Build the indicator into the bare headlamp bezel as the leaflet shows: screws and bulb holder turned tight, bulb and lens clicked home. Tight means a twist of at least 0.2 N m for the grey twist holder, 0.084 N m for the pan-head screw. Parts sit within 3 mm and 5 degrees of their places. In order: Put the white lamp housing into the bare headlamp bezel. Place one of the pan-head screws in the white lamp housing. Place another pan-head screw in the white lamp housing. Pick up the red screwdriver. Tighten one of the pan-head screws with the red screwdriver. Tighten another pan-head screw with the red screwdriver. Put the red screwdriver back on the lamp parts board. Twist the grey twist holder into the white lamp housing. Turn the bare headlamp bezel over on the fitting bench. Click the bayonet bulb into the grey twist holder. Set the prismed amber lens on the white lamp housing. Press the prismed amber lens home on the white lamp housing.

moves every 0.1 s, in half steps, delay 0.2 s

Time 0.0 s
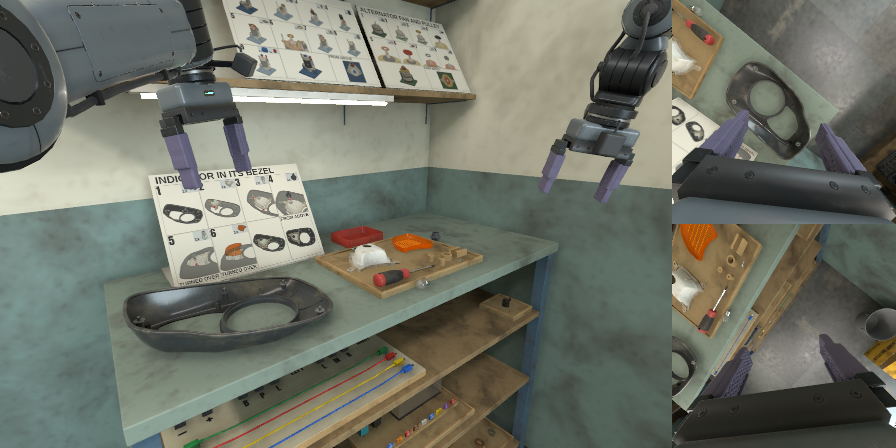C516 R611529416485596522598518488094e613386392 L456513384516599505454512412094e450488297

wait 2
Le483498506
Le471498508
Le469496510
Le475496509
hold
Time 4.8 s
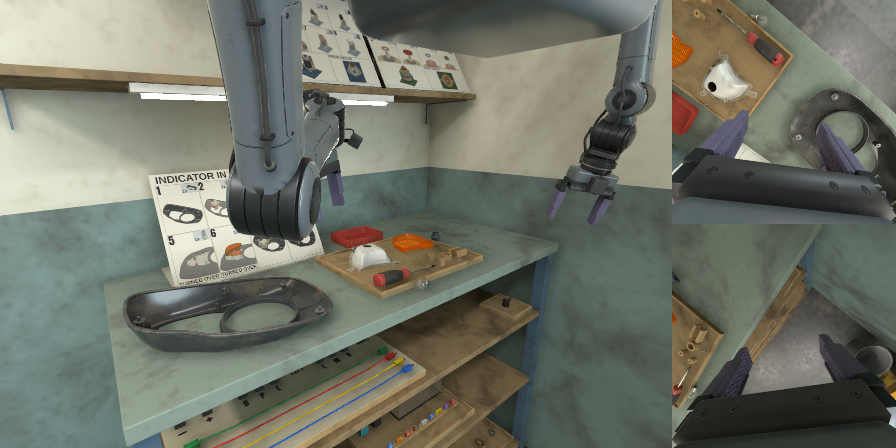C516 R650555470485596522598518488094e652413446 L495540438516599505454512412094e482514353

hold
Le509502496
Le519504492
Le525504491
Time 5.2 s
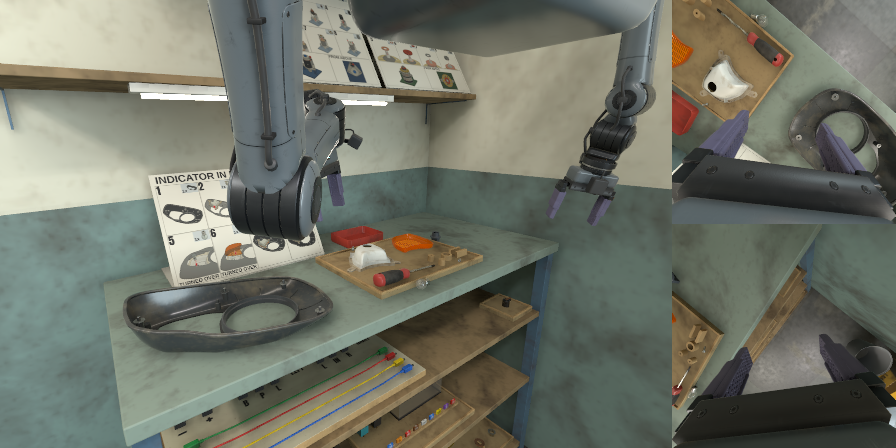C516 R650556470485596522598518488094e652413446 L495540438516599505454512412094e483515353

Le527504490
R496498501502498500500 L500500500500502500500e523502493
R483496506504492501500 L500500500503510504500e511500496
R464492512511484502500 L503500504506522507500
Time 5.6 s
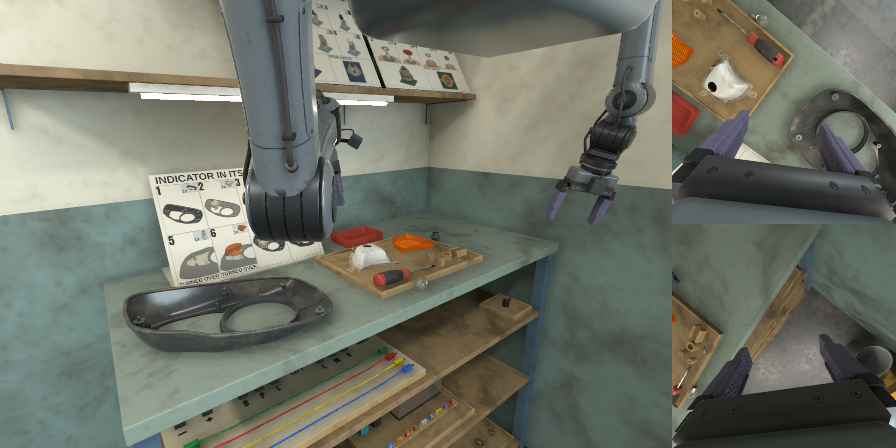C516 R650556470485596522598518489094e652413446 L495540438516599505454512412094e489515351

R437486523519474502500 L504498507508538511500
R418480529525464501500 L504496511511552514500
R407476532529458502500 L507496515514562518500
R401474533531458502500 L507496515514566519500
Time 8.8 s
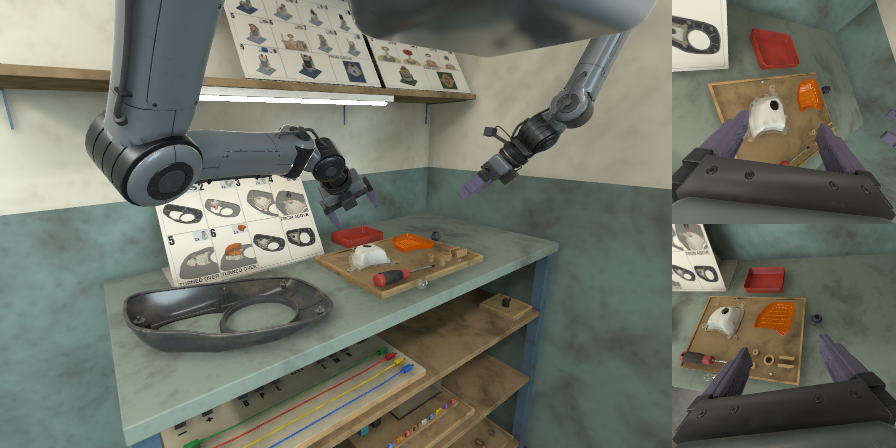C516 R589540488446571545564500577094e653420447 L513549467537565566591459491094e444501357

L512522518527560531500e491468543
L512522516527560531500
L513522514527558531500
L511522514527556531500
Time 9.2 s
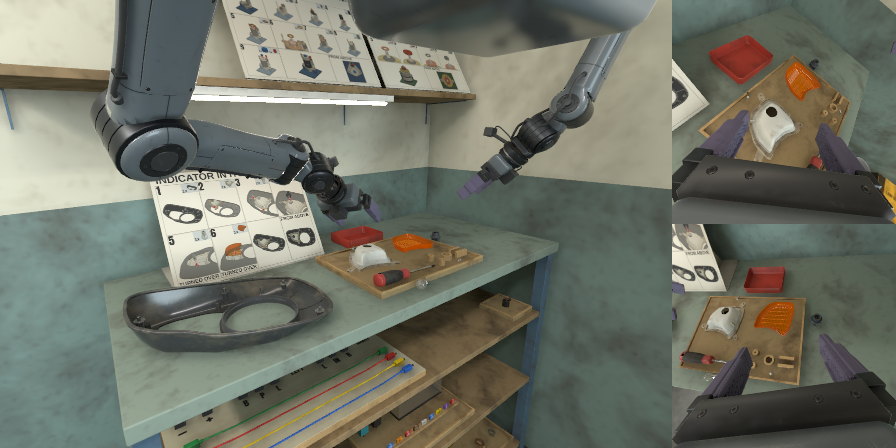C516 R589540488446571545564500577094e653420447 L515554471550563560582487444094e442494366

L509522512525554530500e508458556
L506520511521546524500e510462549
R500500500 L504514507516532517500
L505508503508518511500
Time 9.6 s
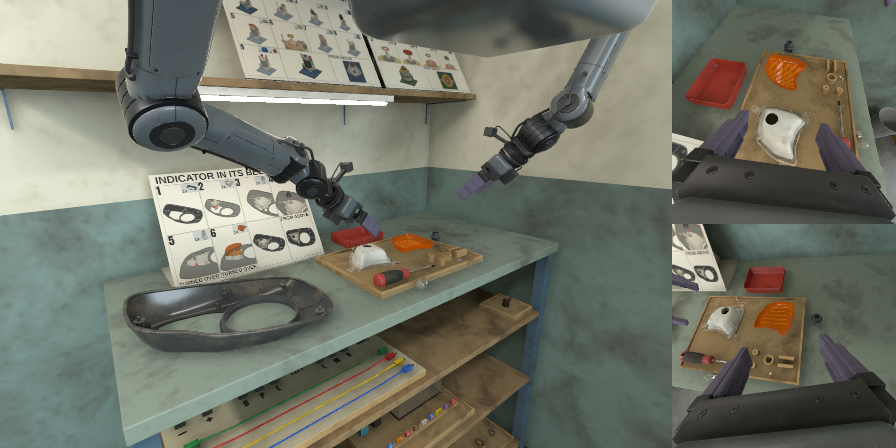C516 R589540488446571545564500577094e653420447 L517559474558564550554516417094e444486377

L502502502503508505500
hold
hold
hold
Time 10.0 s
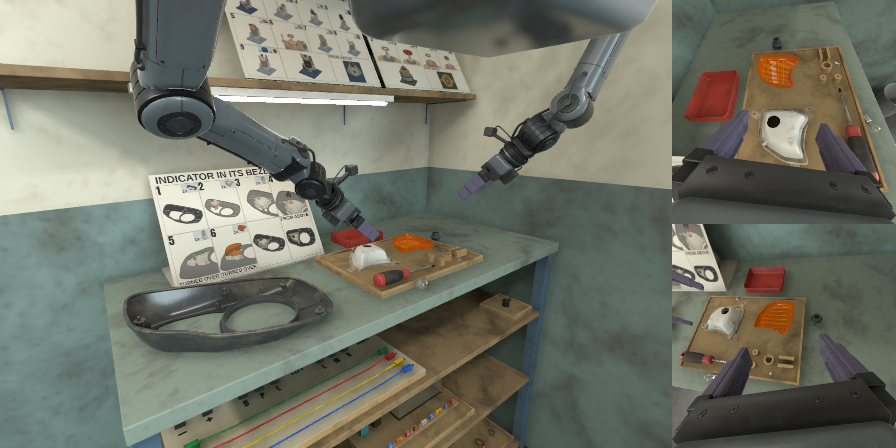C516 R590540488446571545564500577094e653420447 L518560474559565547545522414094e445484380

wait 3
L505514503
L511532506
L519548510
L521556514
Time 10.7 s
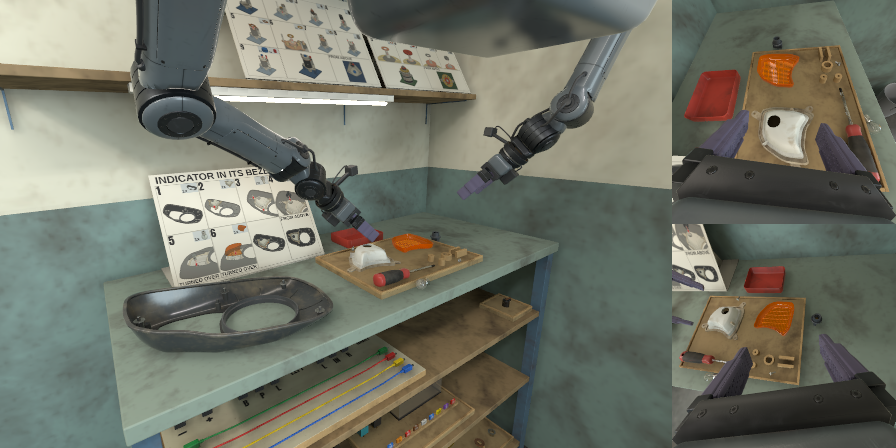C516 R589540488446571545564500577094e653420447 L518562475559565547545522414094e447485381

L517548513500498500500
L512538508
L505532505
L507530505
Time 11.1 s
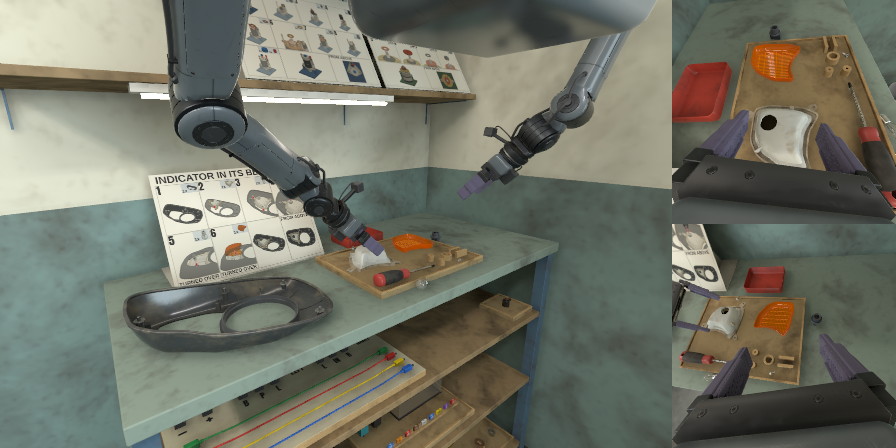C516 R590540488446571545564500577094e653420447 L522573477559565548546521414094e458488384

L507526503
L505520503
L501512504
hold
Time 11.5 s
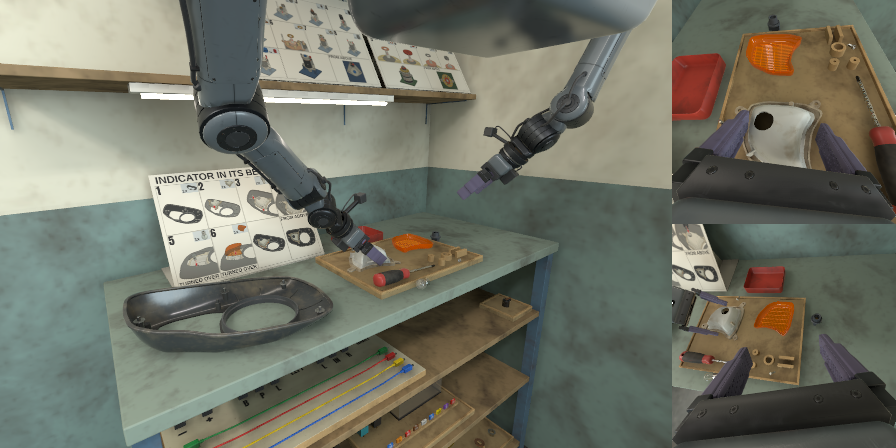C516 R590540488446571545564500577094e653420447 L524579478559565548546522414094e465490385

hold
hold
L500502500502500500491
hold
hold
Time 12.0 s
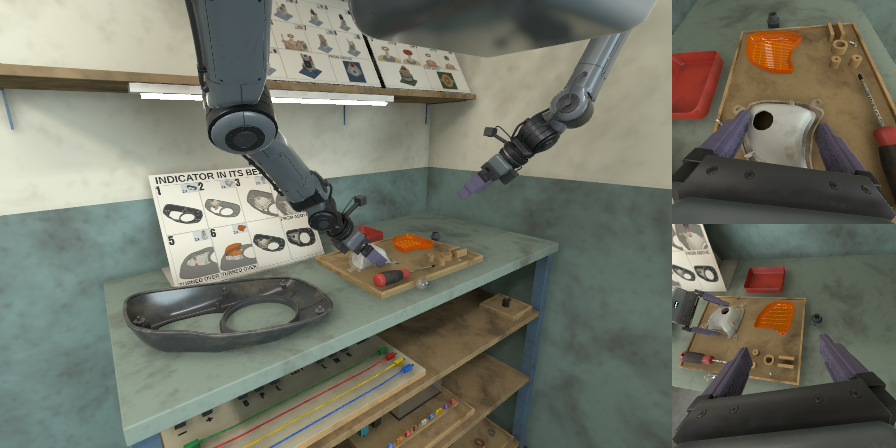C516 R589540488446571545564500577094e653420447 L524579478559565547546521414094e465490385

hold
L500504500500500502491
hold
hold
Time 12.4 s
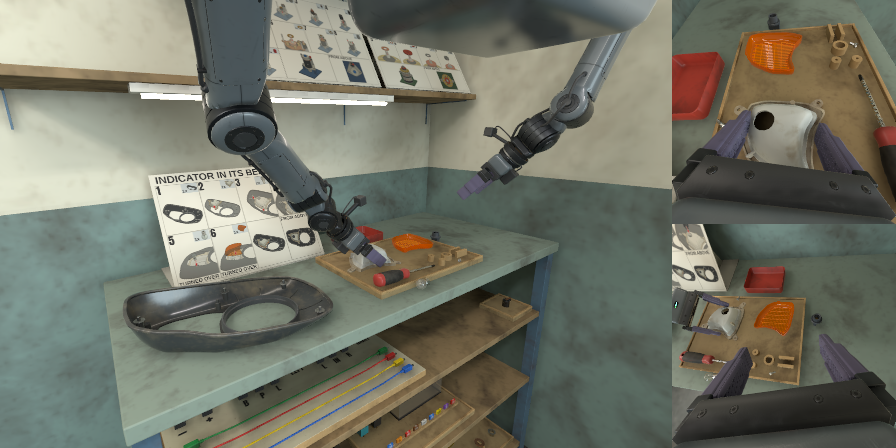C516 R589540488446571545564500577094e653420447 L524579479559565548546521414090e465490385

hold
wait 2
R497510495495502495460 L500492498
R494524489487504486460 L500478498
R486544481473510477460 L500458500500500500500
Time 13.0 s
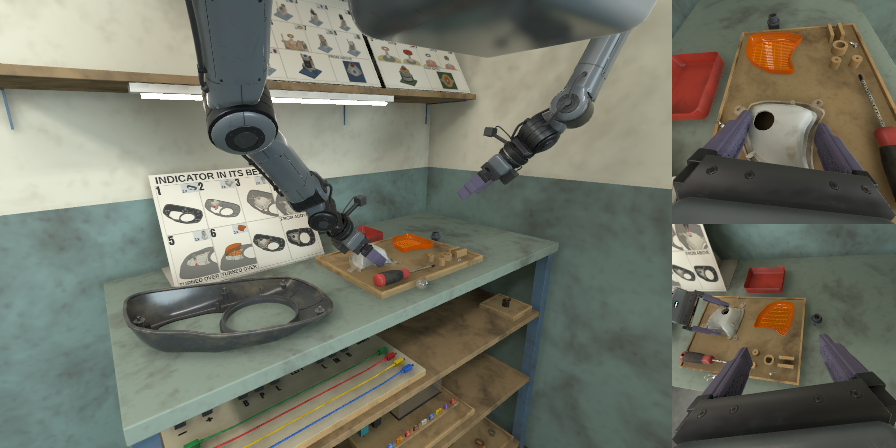C516 R589541488447572545565500576094e653421447 L524579478559565548546522414089e464490385

R482558473462514467460 L496444503
R483558469460514463460 L491436496500496500500
R486554470462514465465 L485434489500494500500
R488554470464516465500 L478440482500490498500
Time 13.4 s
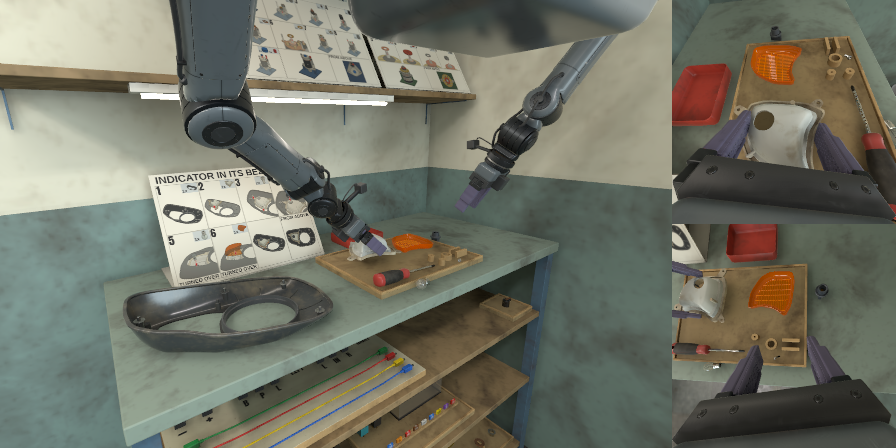C516 R586552482468591528572503570050e653429448 L523568478558565549547522415089e454487383

R488558470464516465500 L454462465500478498500e431510441
R486562472464514467500 L429482445500466500500
R487566476475508477500 L417496434500462500500
R494566489489504488500 L415500436500462500500
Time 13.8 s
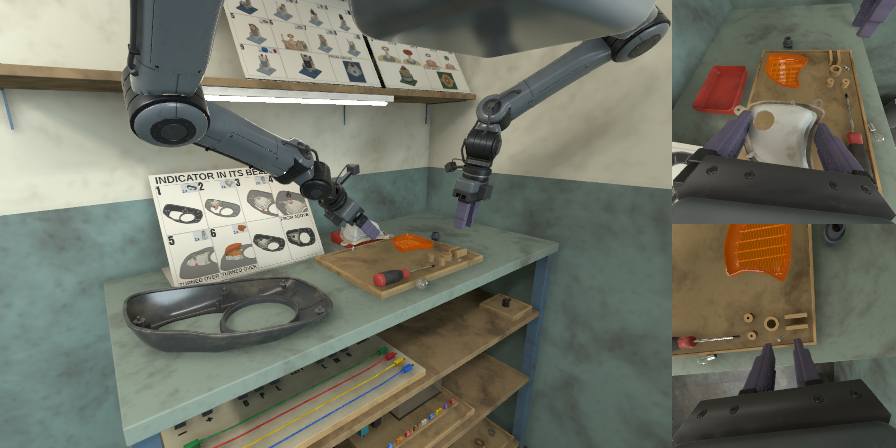C516 R584565476495600505580501561028e648459449 L513559470549565557560522423089e439488371

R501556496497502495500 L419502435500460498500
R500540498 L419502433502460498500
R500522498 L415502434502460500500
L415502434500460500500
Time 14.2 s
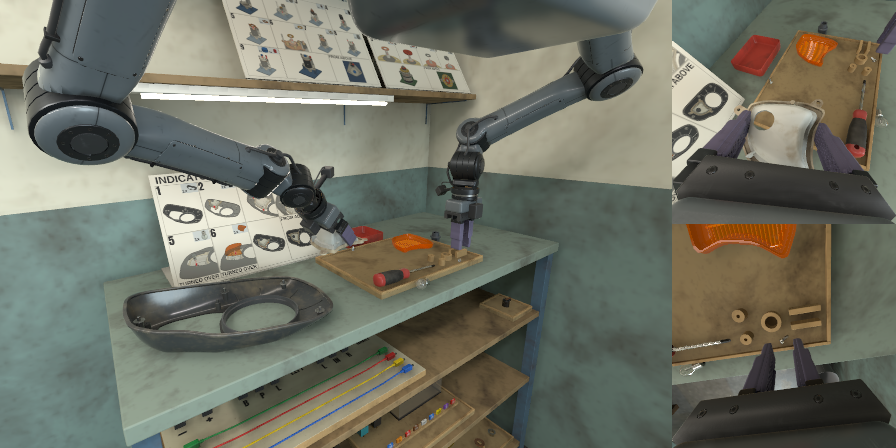C516 R582577475500600500581500559028e642471449 L495559455530565570581521445089e427490350

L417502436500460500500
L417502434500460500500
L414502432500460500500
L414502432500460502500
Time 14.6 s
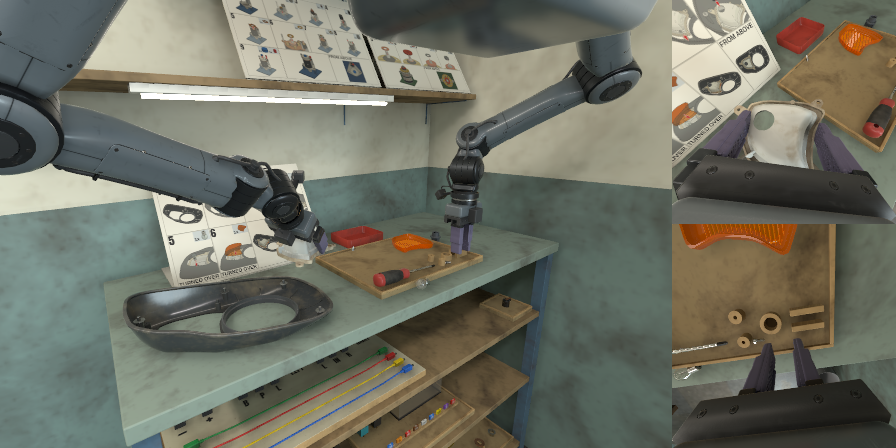C516 R583577475500600500581500559028e642471449 L476559440508565575594521472089e422489331

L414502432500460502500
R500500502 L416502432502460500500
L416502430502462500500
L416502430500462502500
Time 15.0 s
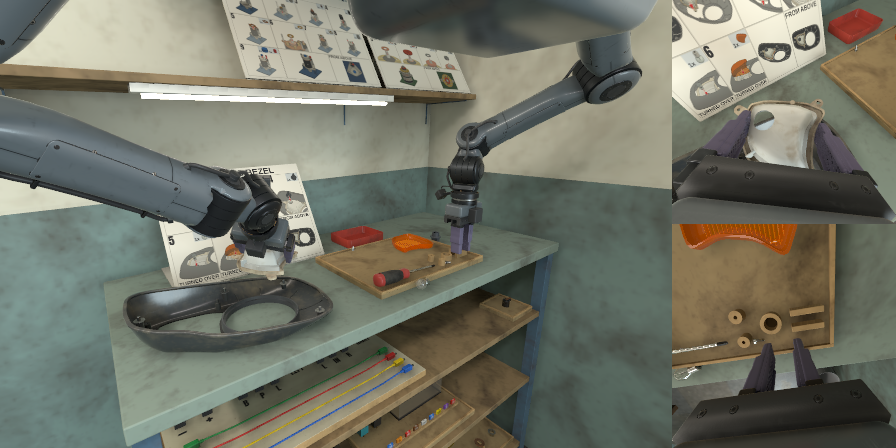C516 R583577475500600500581500559028e642471449 L457559425485565574598521501089e419487316

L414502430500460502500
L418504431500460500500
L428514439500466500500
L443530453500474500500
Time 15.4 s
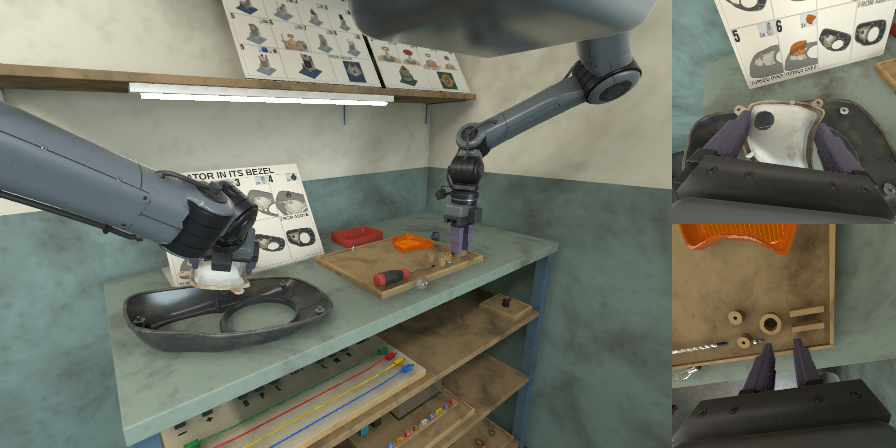C516 R583577475500600500581500559028e642471449 L439560409464565567593521530089e419483306

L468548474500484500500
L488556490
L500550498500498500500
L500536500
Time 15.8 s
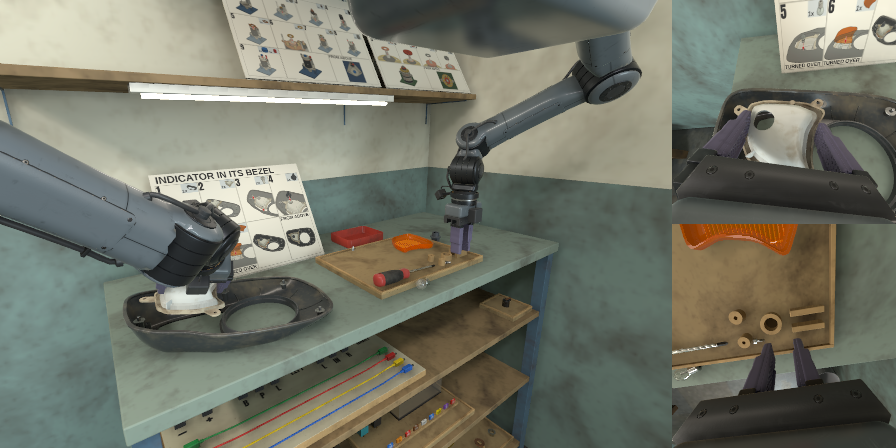C516 R583578475500600500581500559028e642471449 L431569402455565562588521542089e421486304

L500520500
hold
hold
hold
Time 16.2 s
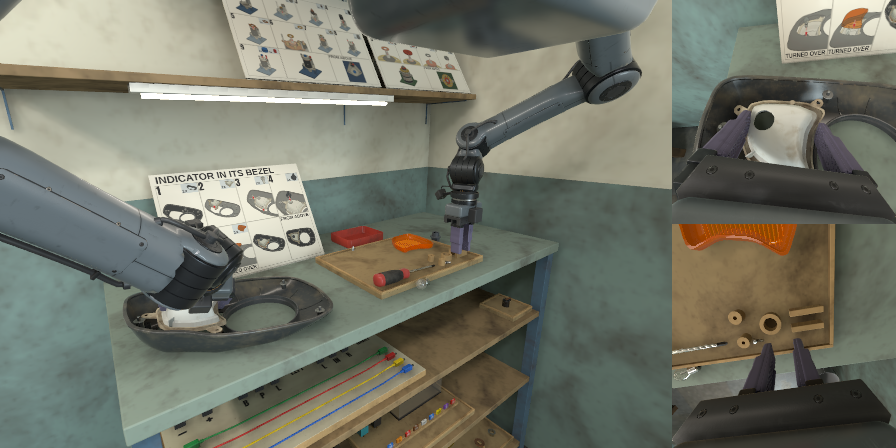C516 R583577475500600500581500559028e642471449 L431574402455565561588521542089e423488305

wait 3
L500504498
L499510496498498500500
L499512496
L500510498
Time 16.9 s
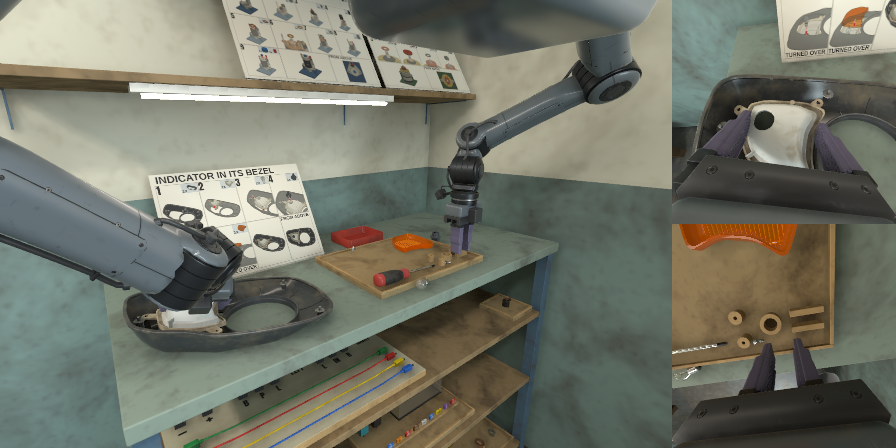C516 R583578475500600500581500559028e642471449 L431575401455565561588521542089e423489306

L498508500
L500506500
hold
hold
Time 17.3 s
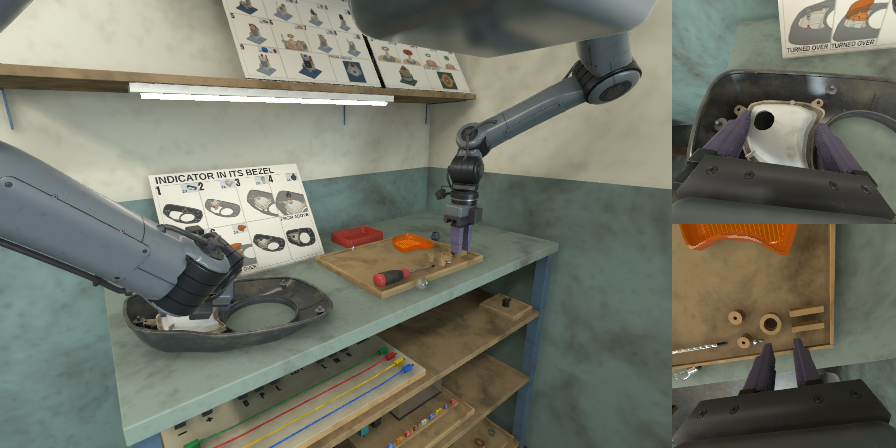C516 R583577475500600500581500559028e642471449 L431577401455565561588521543089e424490306

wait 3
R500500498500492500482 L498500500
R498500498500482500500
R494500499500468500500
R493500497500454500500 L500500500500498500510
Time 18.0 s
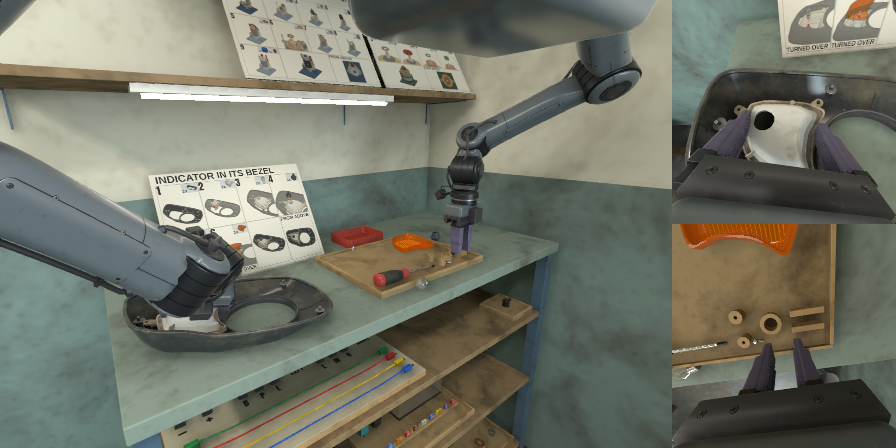C516 R583578475500600500578500563028e642471449 L430577401455565561588521543089e424490306

R492500493498444500500
R491500494500436500500
R489500494500434500500
R489500494500434500500 L500498498
